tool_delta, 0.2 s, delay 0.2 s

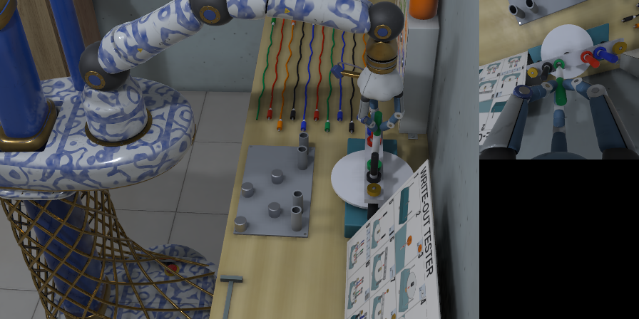R 212 1055 1217, 0 100 0, 80 0 59, 9, tips 0 -11 146, 13 8 146, -11 6 146. Base. Camera 1302, -5 68 73, 100 7 0

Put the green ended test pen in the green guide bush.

R500498504499501500491t500516491i477488485m522488485
